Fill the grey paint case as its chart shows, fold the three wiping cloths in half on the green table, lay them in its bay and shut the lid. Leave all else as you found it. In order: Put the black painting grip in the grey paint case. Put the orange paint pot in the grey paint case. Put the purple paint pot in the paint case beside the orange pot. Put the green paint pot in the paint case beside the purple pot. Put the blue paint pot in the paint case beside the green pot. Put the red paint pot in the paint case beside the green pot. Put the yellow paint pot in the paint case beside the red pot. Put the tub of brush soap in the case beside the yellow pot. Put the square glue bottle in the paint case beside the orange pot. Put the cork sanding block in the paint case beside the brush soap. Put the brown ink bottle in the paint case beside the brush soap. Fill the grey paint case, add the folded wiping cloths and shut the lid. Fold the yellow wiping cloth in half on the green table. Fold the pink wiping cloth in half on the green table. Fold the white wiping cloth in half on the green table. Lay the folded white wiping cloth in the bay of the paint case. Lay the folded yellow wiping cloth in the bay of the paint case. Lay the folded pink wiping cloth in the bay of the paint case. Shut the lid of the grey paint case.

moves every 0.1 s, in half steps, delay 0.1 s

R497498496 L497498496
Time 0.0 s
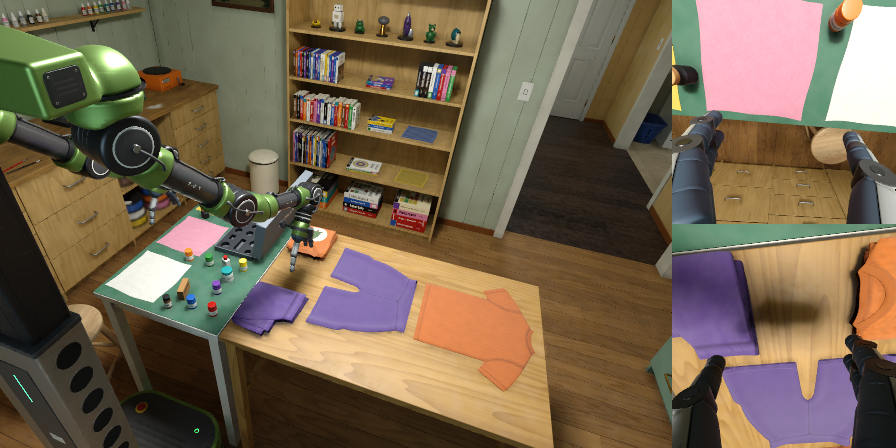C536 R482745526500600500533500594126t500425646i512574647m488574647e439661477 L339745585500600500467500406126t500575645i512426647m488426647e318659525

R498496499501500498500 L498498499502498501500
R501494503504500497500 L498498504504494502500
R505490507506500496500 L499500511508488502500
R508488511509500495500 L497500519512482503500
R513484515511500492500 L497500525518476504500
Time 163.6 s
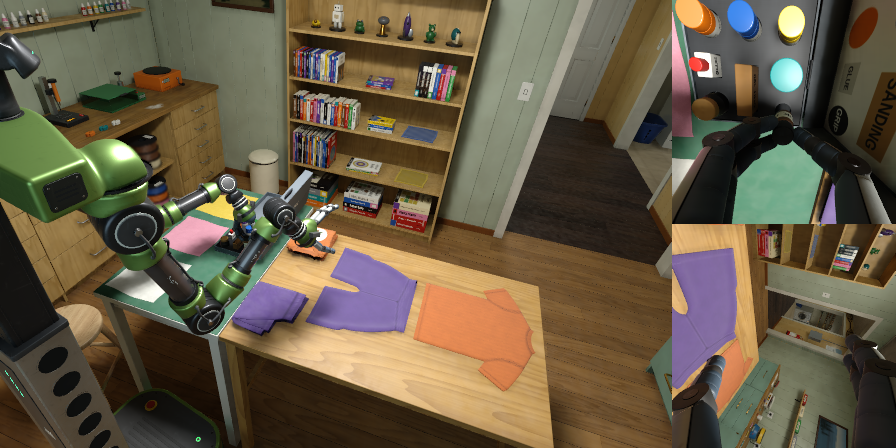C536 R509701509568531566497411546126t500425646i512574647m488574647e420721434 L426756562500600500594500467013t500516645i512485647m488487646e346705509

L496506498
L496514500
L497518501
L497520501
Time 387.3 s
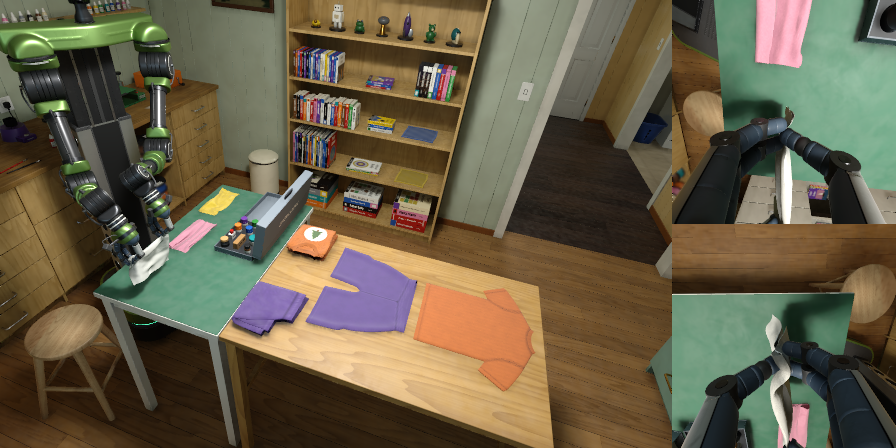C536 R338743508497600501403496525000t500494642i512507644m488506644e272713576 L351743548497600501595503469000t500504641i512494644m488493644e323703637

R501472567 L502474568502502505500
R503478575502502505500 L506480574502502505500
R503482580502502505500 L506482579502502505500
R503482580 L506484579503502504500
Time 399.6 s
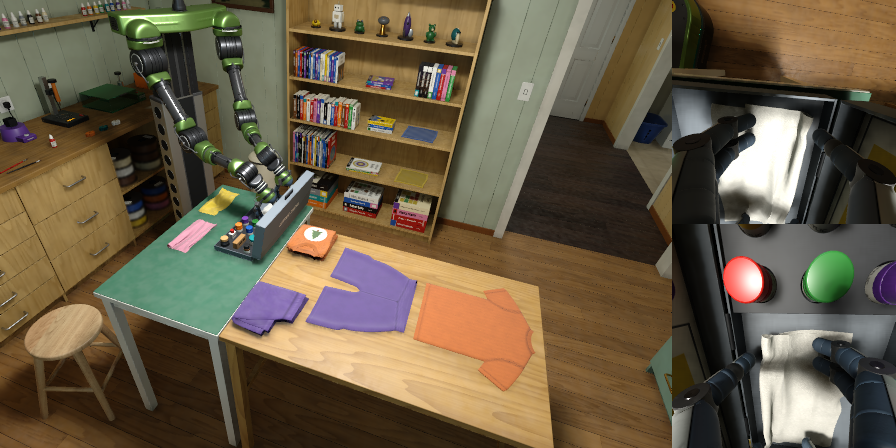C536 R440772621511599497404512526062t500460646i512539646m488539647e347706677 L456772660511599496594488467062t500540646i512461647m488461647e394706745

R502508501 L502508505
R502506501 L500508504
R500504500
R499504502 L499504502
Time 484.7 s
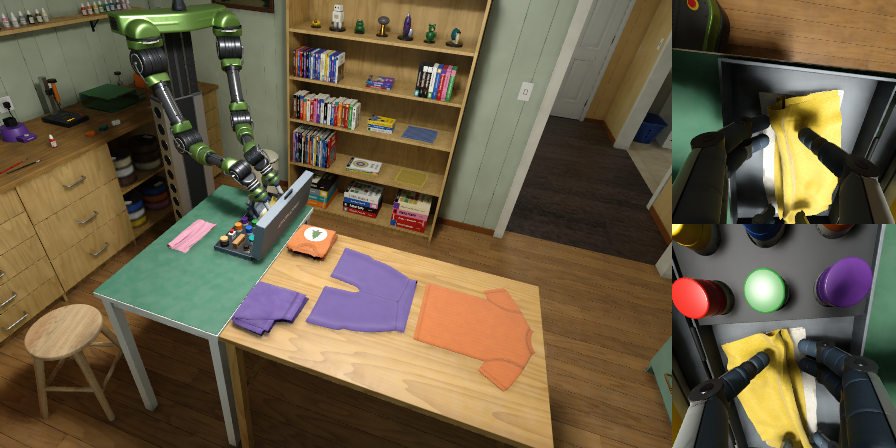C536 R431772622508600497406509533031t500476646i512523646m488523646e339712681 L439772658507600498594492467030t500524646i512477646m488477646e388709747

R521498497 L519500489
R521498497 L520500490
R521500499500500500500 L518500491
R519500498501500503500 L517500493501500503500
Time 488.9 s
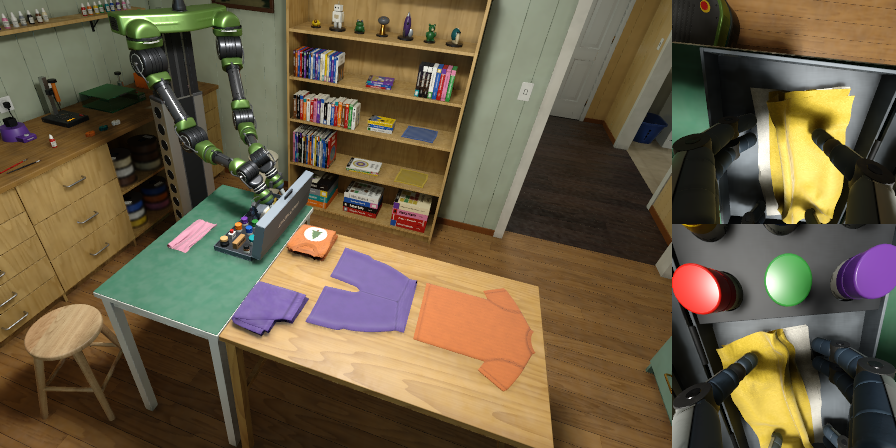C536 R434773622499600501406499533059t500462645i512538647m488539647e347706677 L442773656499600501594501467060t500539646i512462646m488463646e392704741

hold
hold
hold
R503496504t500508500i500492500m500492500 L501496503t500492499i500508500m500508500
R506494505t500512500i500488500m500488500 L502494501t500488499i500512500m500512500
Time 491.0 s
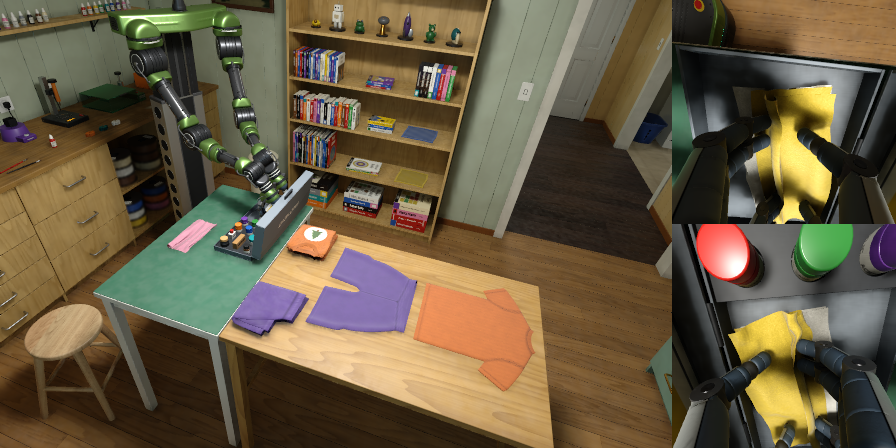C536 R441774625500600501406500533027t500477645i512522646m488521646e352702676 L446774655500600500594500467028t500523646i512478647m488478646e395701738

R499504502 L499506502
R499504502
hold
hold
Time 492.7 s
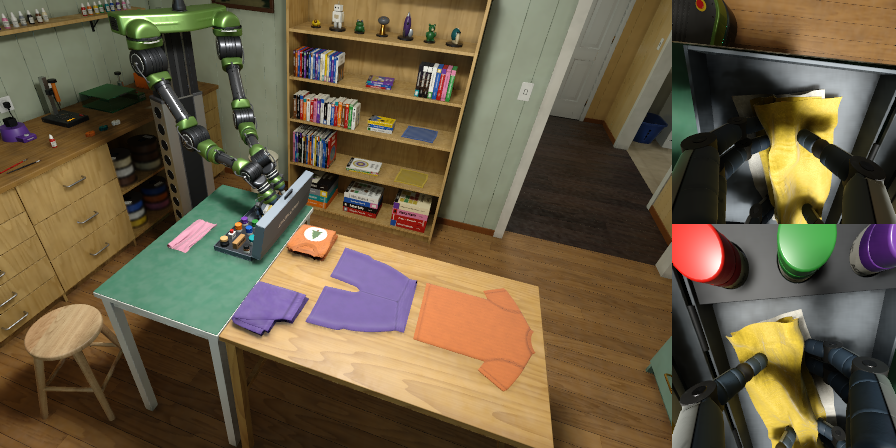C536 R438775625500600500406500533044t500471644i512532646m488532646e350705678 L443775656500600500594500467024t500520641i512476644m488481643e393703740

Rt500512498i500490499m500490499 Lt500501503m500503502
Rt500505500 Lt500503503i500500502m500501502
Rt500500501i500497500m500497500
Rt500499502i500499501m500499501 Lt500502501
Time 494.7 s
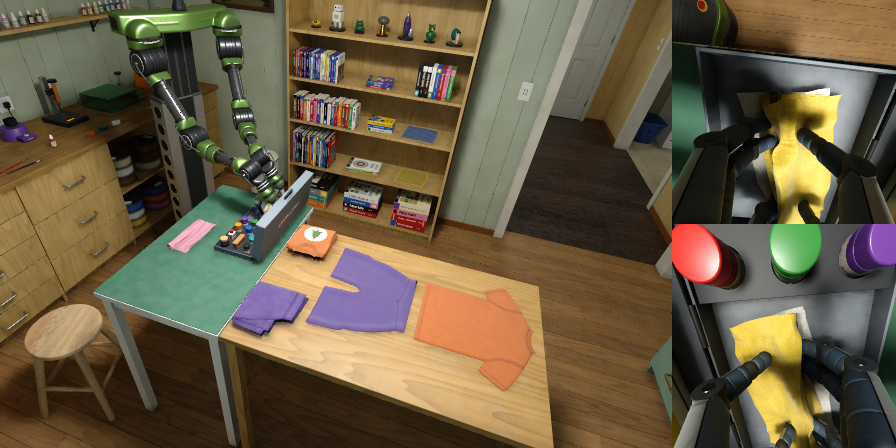C536 R437774626500600500406500533027t500478645i512523646m488523646e348706678 L442773656500600500594500467024t500523646i512480646m488485646e392704741

R502496501 L502496501
hold
R501494503 L502494501
hold
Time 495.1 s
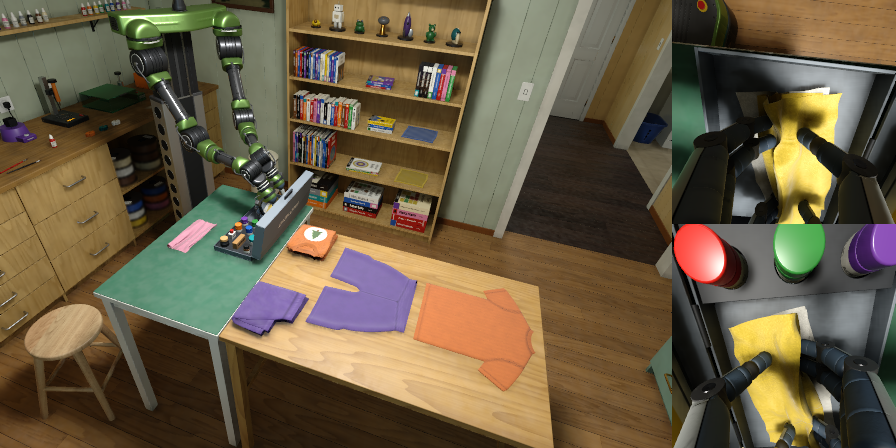C536 R437773626500600500406500533027t500478645i512523646m488523646e349706678 L443773656500600500594500467024t500523646i512480646m488485646e392703740

R502494501
L501496503
Lt500506500i500493500m500488500
Rt500495500i500503500m500503500 Lt500514500i500484500m500479500
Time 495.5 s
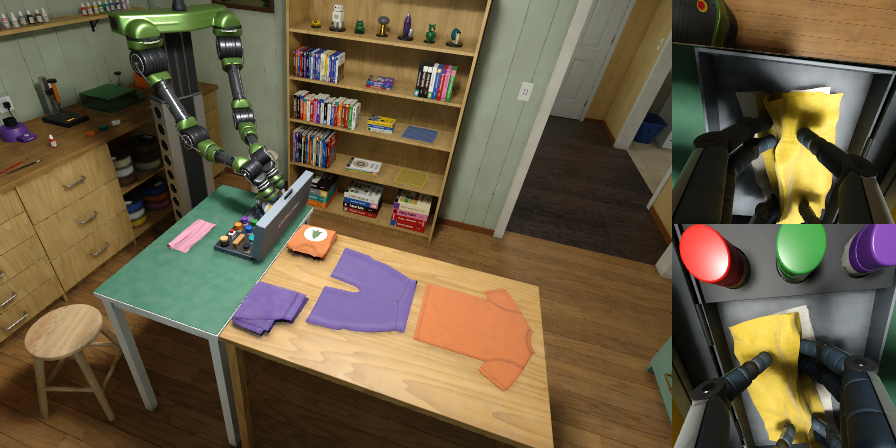C536 R438773626500600500406500533027t500478645i512523646m488523646e349705678 L443773656500600500594500467024t500523646i512480646m488485646e393703740

Rt500486500i500511500m500512500 Lt500516500i500483500m500479500
Rt500483500i500516500m500516500 L499498502m500486500
Rt500487500
Ri500507500m500507500
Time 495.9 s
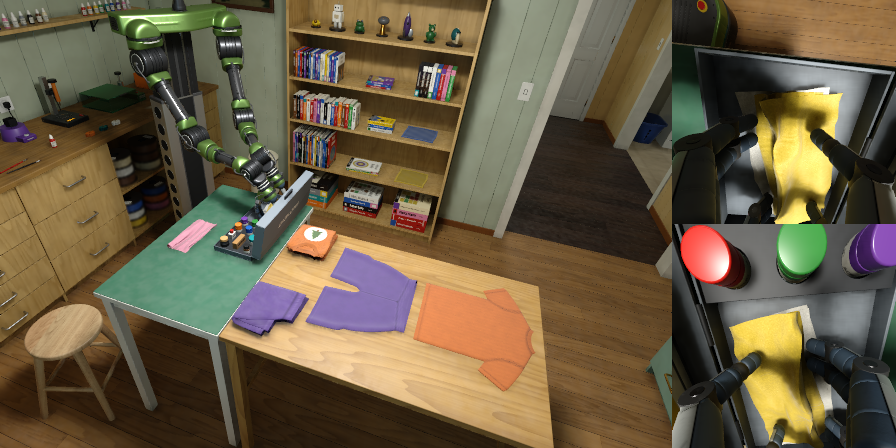C536 R438773626500600500406500533054t500464645i512535646m488535646e349705678 L443773656500600500594500467059t500539646i512463646m488463647e393703740

hold
Rt500505500i500496500m500496500
R498496499499500497500t500505500
R495496496498500495500t500505500i500495500m500495500
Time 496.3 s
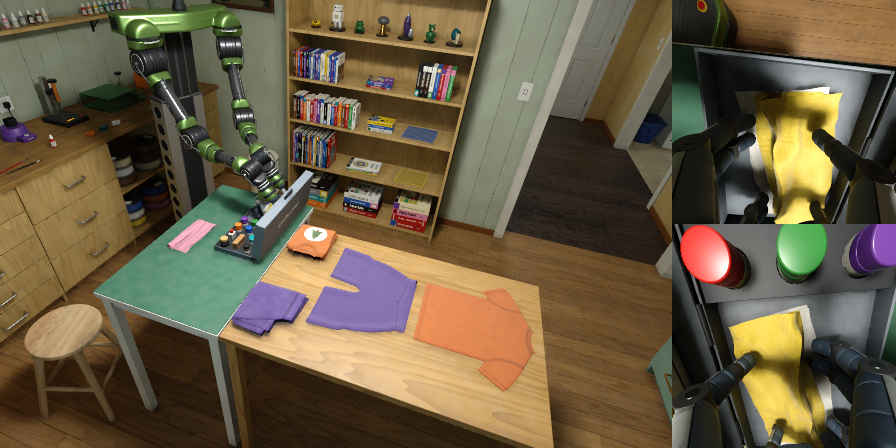C536 R438773626500600500406500533057t500463645i512537646m488537646e349705678 L443773656500600500594500467061t500540646i512462646m488461647e393703740

R494494490497498492500t500505500i500495500m500495500
R493494488495498491500t500501500i500500501m500500501
R494494486495496488500t500507499i500495500m500495500
R492496485495496488500t500501500i500498500m500498500
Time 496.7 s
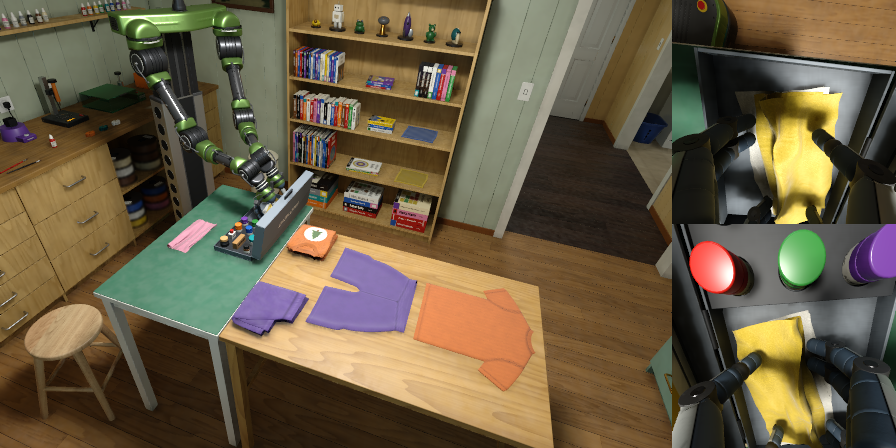C536 R437772624504600499405504532049t500467645i512533647m488533647e347706678 L443773656500600500594500467061t500540646i512462646m488461647e393703740

R492496485495496487500t500506499i500495499m500495499
R494496486497498488500t500498500i500499500m500499500
R495500488496498489500
R498502490497498492500t500497501
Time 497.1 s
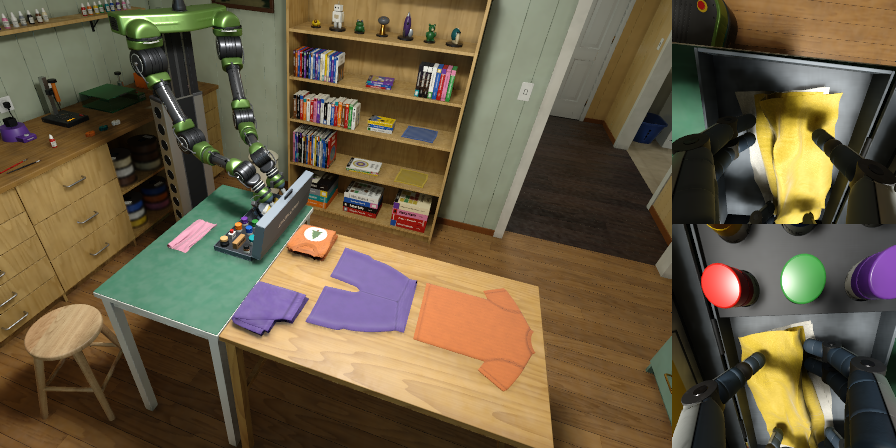C536 R437772621510599497405511530042t500470645i512530646m488530646e344708678 L443773656500600500594500467061t500540646i512462646m488461647e393703740

R499504493496498494500i500501500m500501500
R500506496
R501506498499500497500
R500506500
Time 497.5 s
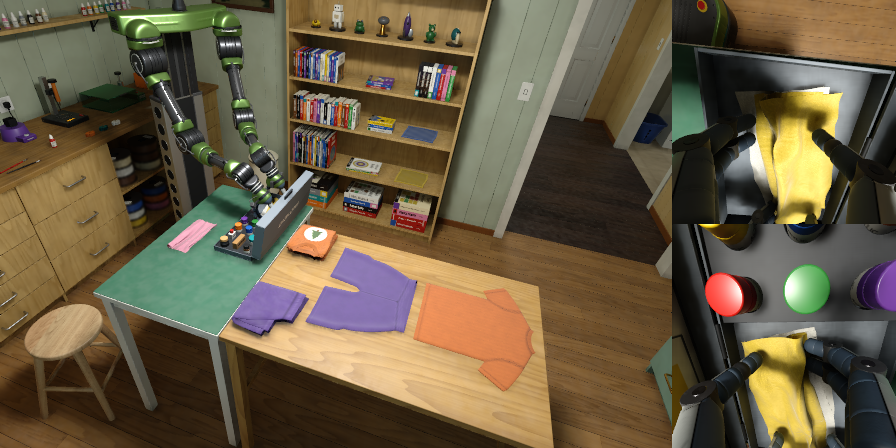C536 R437773620513599496405514529045t500468646i512530646m488530646e343709678 L443773656500600500594500467061t500540646i512462646m488461647e393703740

R500504500
R499504502
R499502502
hold
hold
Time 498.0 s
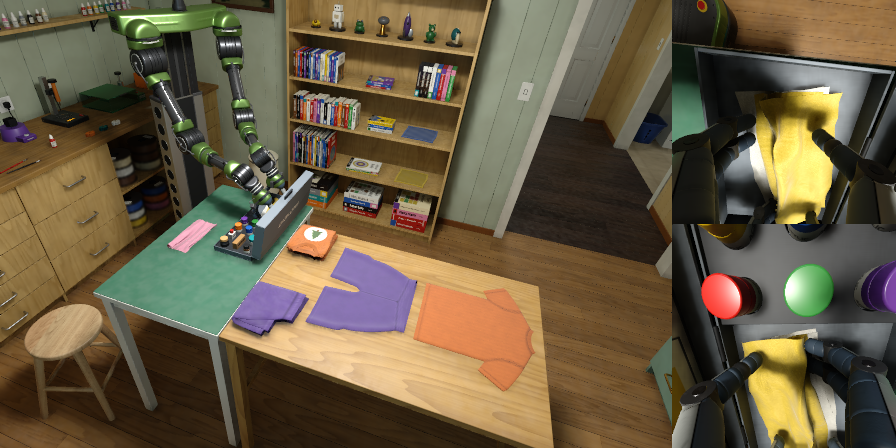C536 R437774620514599496406514529045t500468646i512530646m488530646e343709678 L443773656500600500594500467061t500540646i512462646m488461647e393703740

R496500503
R494500504m500500501
R491500505499500497500i500500501
R491500505
R488500505
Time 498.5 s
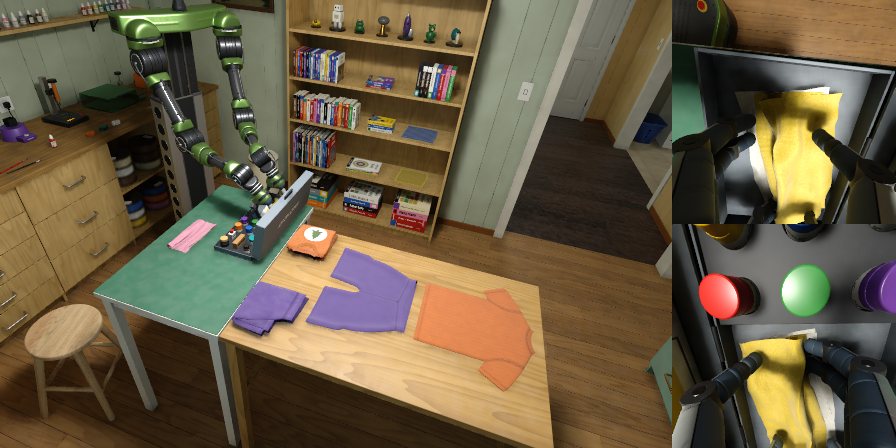C536 R436774620514599496406515529044t500468646i512530646m488529647e343709678 L443773656500600500594500467061t500540646i512462646m488461647e393703740

R488500505m500502501
R488500507499500497500i500502500m500502500
R488500507m500502500
R486500506i500503500m500503500
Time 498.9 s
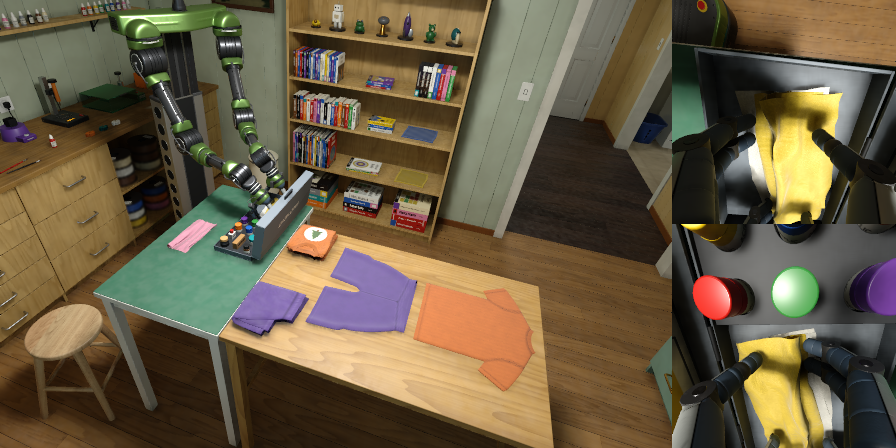C536 R435774620515599495406516530044t500468646i512529647m488529647e341710679 L443773656500600500594500467061t500540646i512462646m488461647e393703740

R486500506
R486500506
R488500507499500497500
R488500505
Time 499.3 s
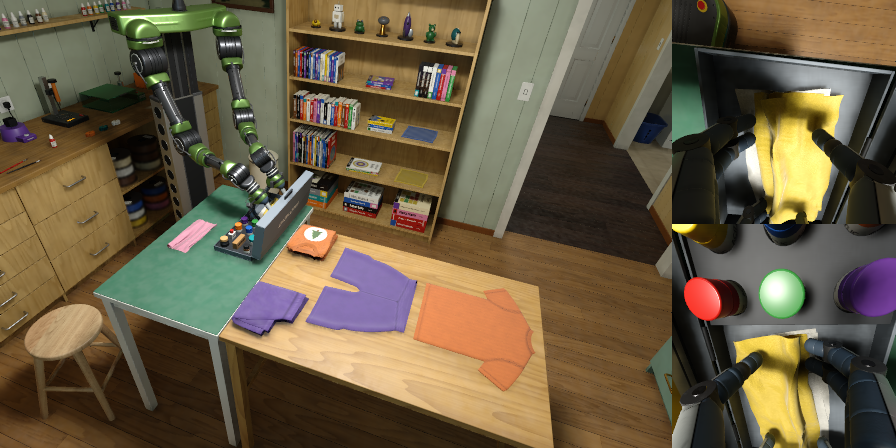C536 R433774621516599495406516530045t500468646i512530646m488530647e339712680 L443773656500600500594500467061t500540646i512462646m488461647e393703740

R488500505
R490500506
R491502505
hold
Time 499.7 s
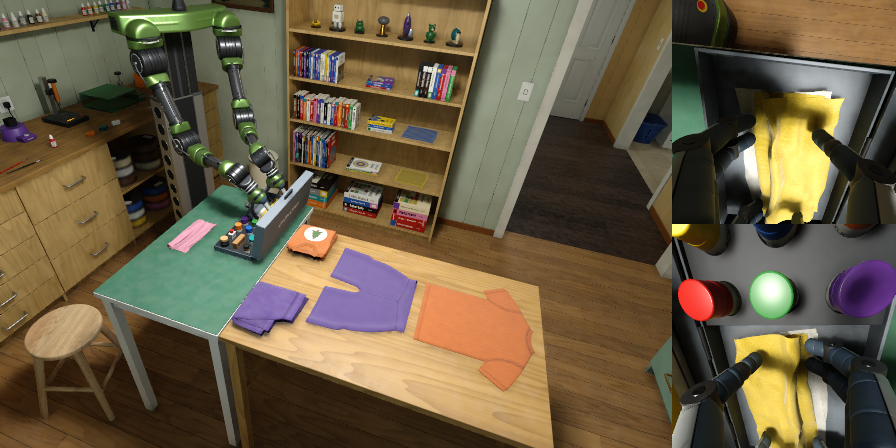C536 R432774621517598495406517530046t500468646i512531646m488530647e337713681 L443773656500600500594500467061t500540646i512462646m488461647e393703740

hold
Ri500502501
R498500504
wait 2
R498498504m500502501 L498494504t500496500i500504500m500504500
R498494504 L497492505t500488500i500512500m500512500
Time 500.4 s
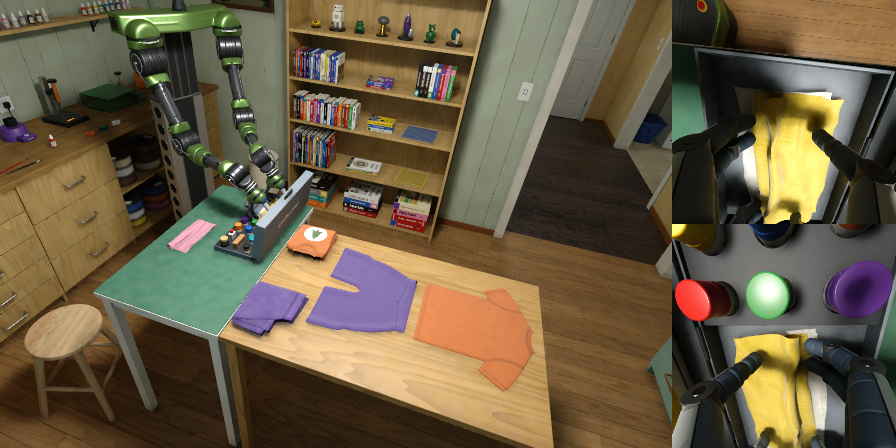C536 R431774621517598495406517530045t500468646i512530647m488531647e336713682 L443773656500600500594500467061t500540646i512462646m488461647e393703740

R498488504 L497490510t500488500m500512500
R498484504 L497488512t500488500i500512500m500512500
R498480504 L497488516t500496499i500503500m500503499
R498480504i500499499m500499499 L495490520t500486496i500510498m500511497
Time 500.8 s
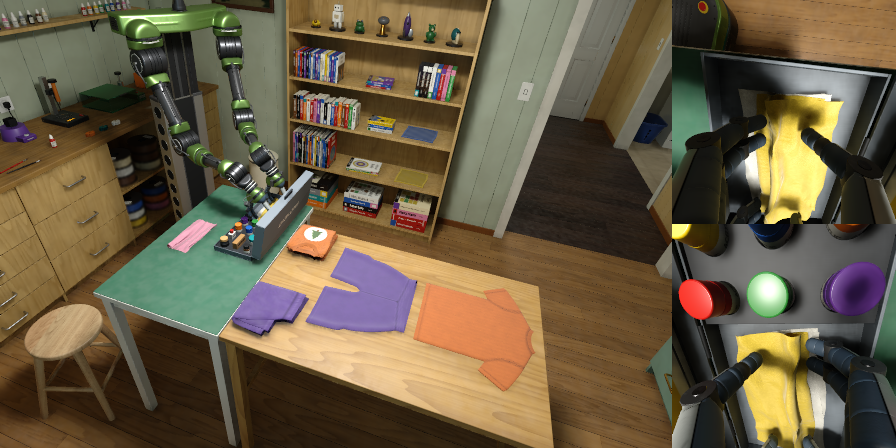C536 R431773621517598495406517530047t500468646i512532647m488532647e336714682 L443772656500600500594500467037t500527646i512473646m488473647e392704741

R497480505499500502500 L493492523t500498500i500501500m500502500
R499480506500500504500 L490496524t500490497i500508498m500508498
R499480506503500508500 L491498522t500503502i500500501m500499501
R499480506504500511500 L491502522t500496499i500504499m500503499
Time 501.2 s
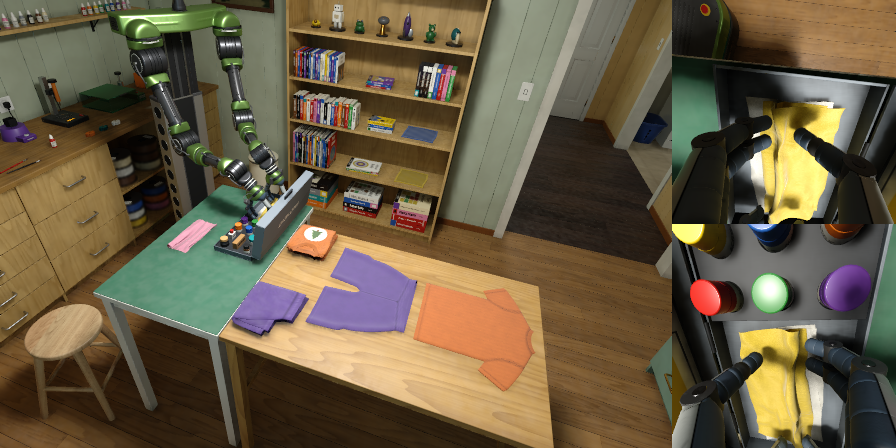C536 R430770622516599495406517529046t500468646i512531646m488531646e336714682 L442770659500600500594500467023t500519644i512479646m488480645e391707744

R499482506505500513500 L493504519t500505502i500498501m500497501
R497484505505500513500 L493506514i500498501m500498501
R497486505505500513500 L495508511
R498486504503500512500 L496508507
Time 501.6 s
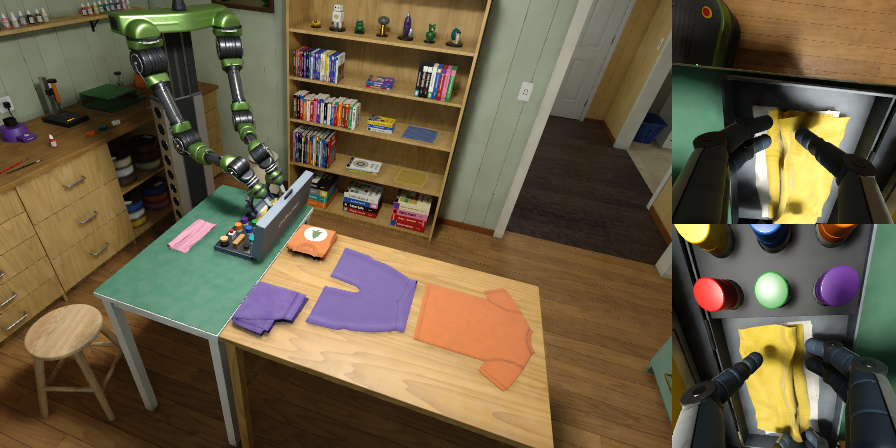C536 R430768623510599497405510530046t500468646i512531646m488531646e338712681 L441771662500600500594500467024t500521645i512480646m488479646e390709747

R500488504503500512500 L497510505
R500490504504500511500 L498510504
R498490504502500510500 L498508504
R498490504503500508500 L499506502
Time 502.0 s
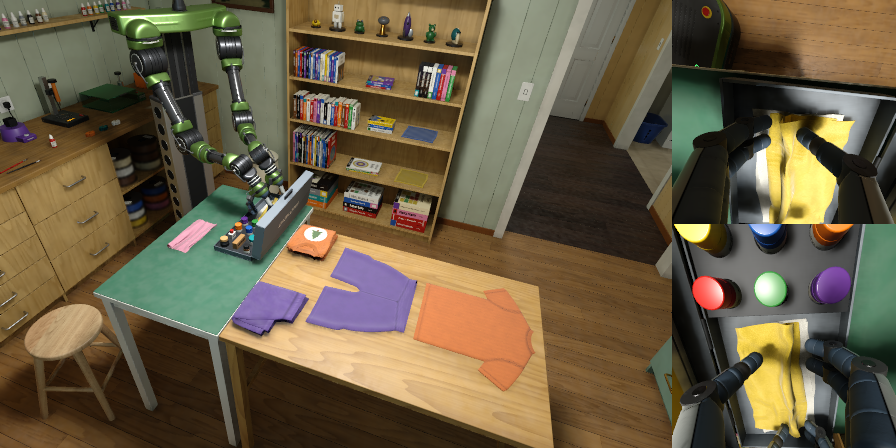C536 R430766623503600499405504530046t500468646i512531646m488531646e341711680 L441773663500600500594500467027t500522645i512479646m488479646e390709748

hold
hold
hold
hold
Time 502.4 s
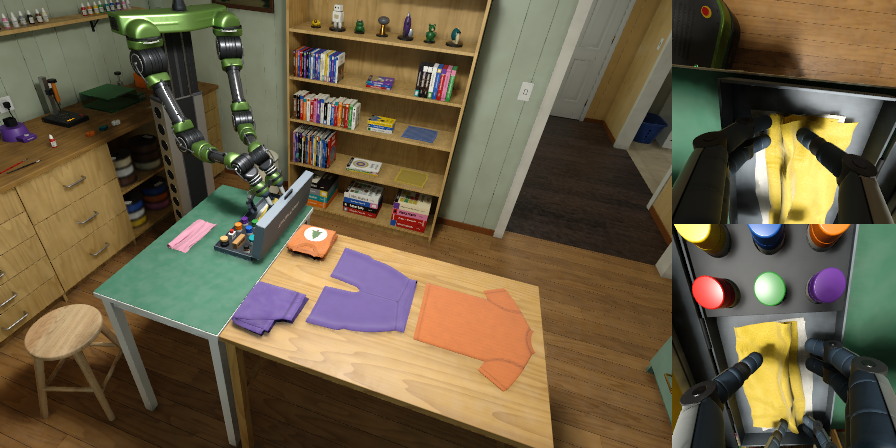C536 R430765623500600500405500530046t500468646i512531646m488531646e342710679 L441774663500600500594500467027t500522645i512479647m488479646e390709748

L496498503t500495500i500505500m500504500
L494498504
L493498505t500495500i500505500m500504500
L493498505t500495500i500505500m500504500
Lt500495500i500505500m500504500
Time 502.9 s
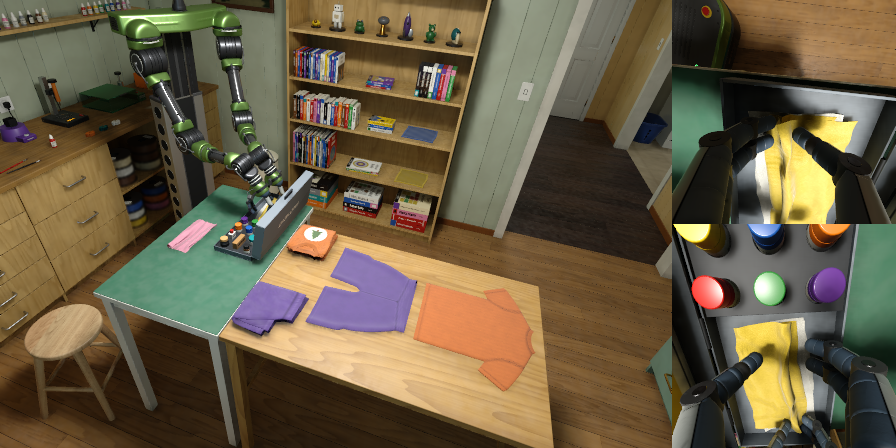C536 R430765623500600500405500530046t500468646i512531646m488531646e343709679 L440774663500600500594500467017t500517645i512484647m488483646e389709748

L496500505t500495500i500505500m500504500
L496500503t500495500i500505500m500504500
Lt500495500i500505500m500504500
Lt500495500i500505500m500504500
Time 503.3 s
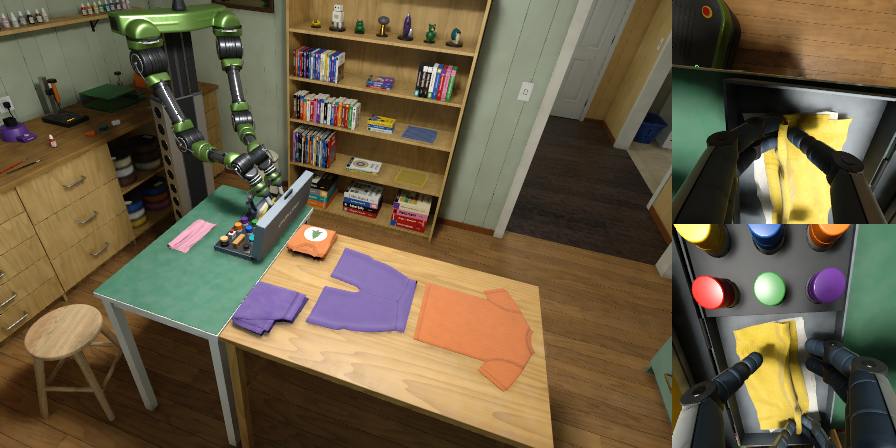C536 R430765623500600500405500530046t500468646i512531646m488531646e343709679 L440774663500600500594500467007t500512646i512489647m488487646e389710748

Lt500495500i500505500m500505500
Lt500495500i500506500m500505500
Lt500494500i500506500m500505500
Lt500494499i500507499m500505500
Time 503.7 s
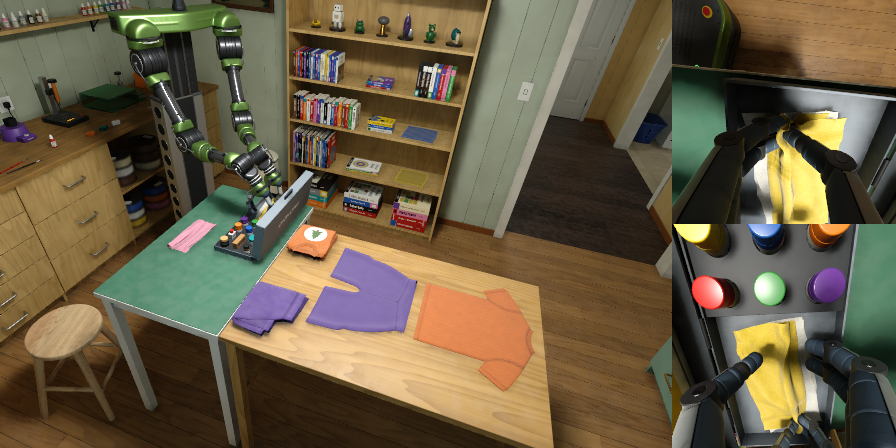C536 R430765623500600500405500530046t500468646i512531646m488531646e343709679 L440774663500600500594500467000t500507647i512493648m488492647e389710748

Lt500498499m500506500
Li500504498m500507499
Lt500492497i500507497m500505498
Lt500485494i500511495m500508496
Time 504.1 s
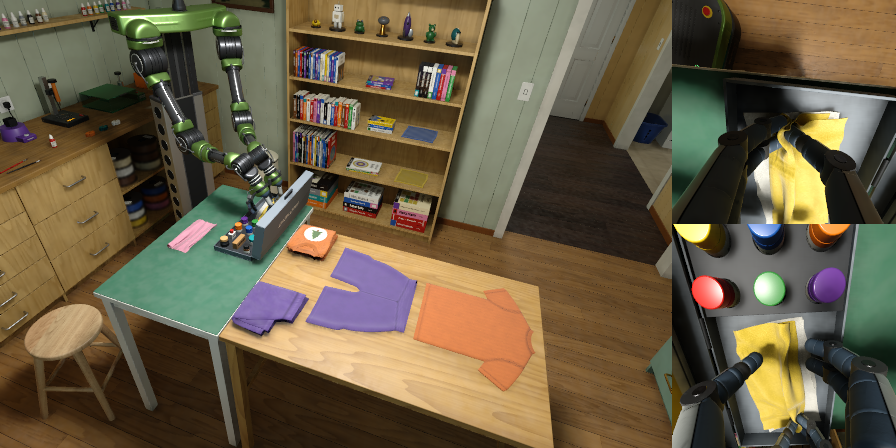C536 R430765623500600500405500530046t500468646i512531646m488531646e343709679 L440774663500600500594500467000t500509647i512495648m488494648e389710748

L496498503t500480490i500515493m500512493
L494498504t500479489i500517492m500514493
L490498506
L490498506
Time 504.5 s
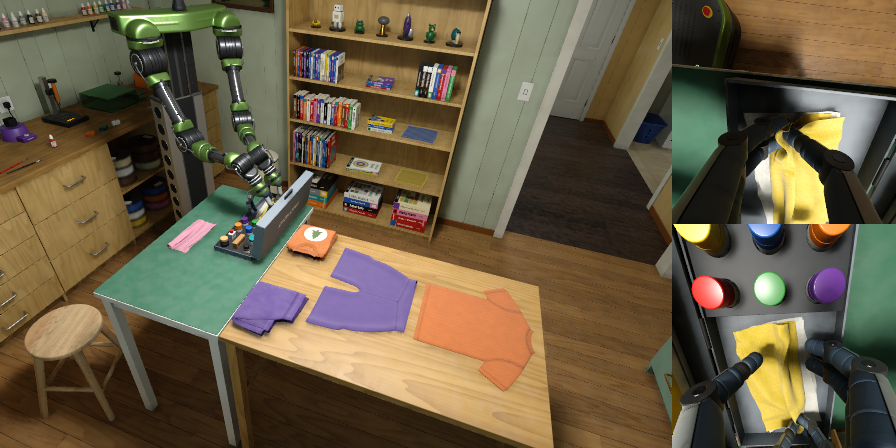C536 R430765623500600500405500530046t500468646i512531646m488531646e343709679 L439774663500600500594500467000t500506647i512495648m488494647e389710748

L488498505
L488498505
L488498505
L488498505
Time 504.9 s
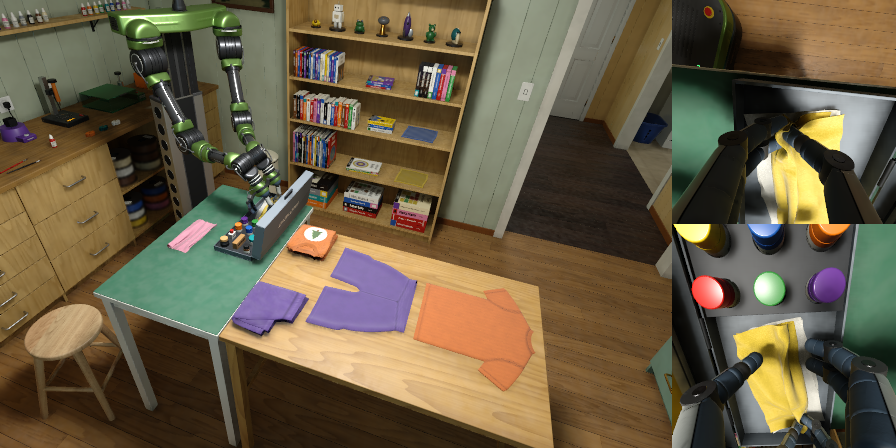C536 R430765623500600500405500530046t500468646i512531646m488531646e343709679 L438774664500600500594500467000t500506647i512495648m488494647e388711749

L488500505
L488500505
hold
hold
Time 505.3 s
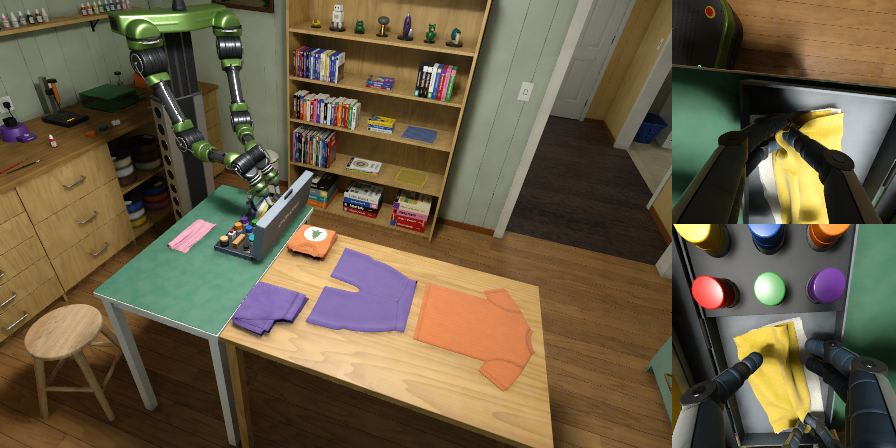C536 R430765623500600500405500530046t500468646i512531646m488531646e343709679 L436774664500600500594500467000t500506647i512495648m488494647e387711750

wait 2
R498496504 L501498503t500482491i500514493m500512494
R496492503 L504496500t500494495i500504496m500503497
R496490505 L507496499t500508498i500491498m500491499
R494488504 L507494499t500515499i500486499m500487500
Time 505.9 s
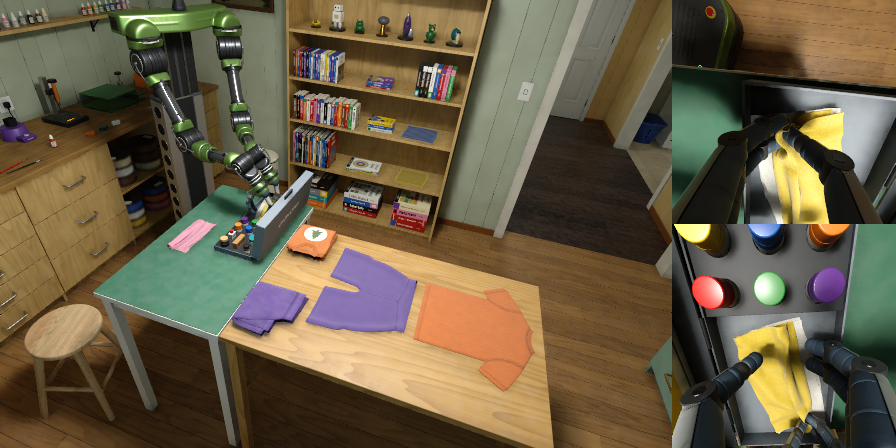C536 R430765623500600500405500530046t500468646i512531646m488531646e342710679 L436774664500600500594500467000t500506646i512495648m488494647e387711751

R494490504 L507494499t500516500i500484500m500485500
R494488504 L506494501t500509500i500491500m500492500
R494490504 L506492501m500497500
R496490505 L504490500
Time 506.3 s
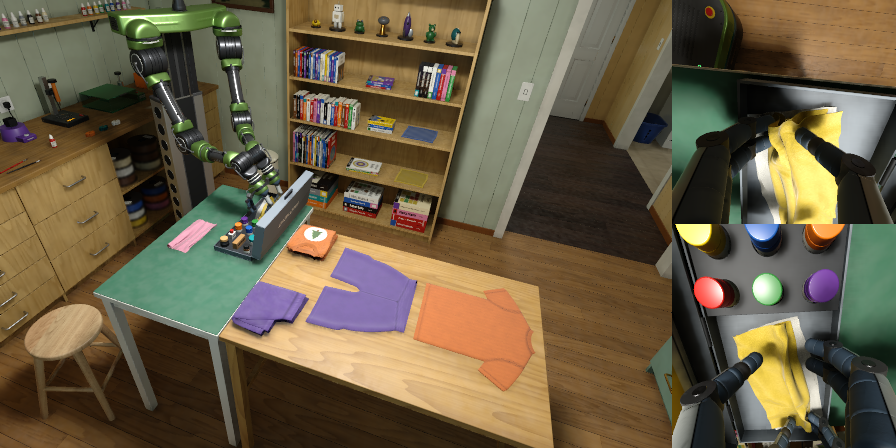C536 R429763624500600500405500530046t500468646i512531646m488531646e342710679 L437773664500600500594500467024t500521645i512480646m488480646e388711750

R496490505 L504486500t500499500
R496488505 L502480501
R494488504 L502474501
R494488504 L502468501
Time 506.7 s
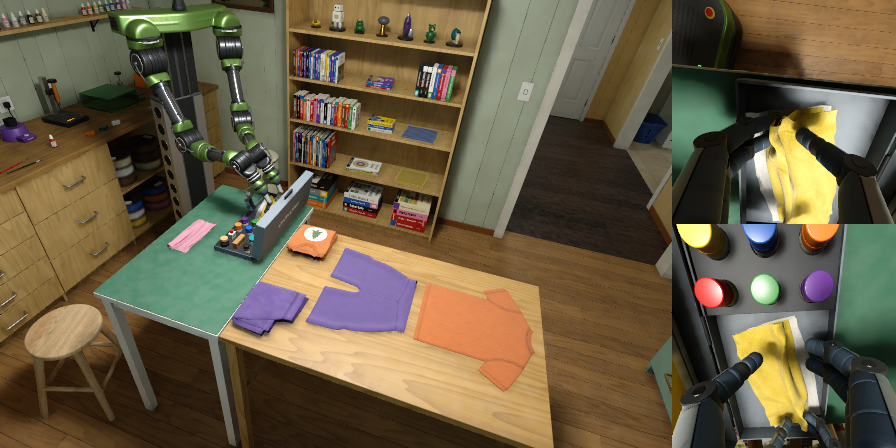C536 R429762624500600500405500530046t500468646i512531646m488531646e341710680 L438772664500600500594500467025t500521645i512480646m488480646e388711750

R494488504 L501462498
R494488504 L502458496
R494488504 L500456496
R494490504 L498458495
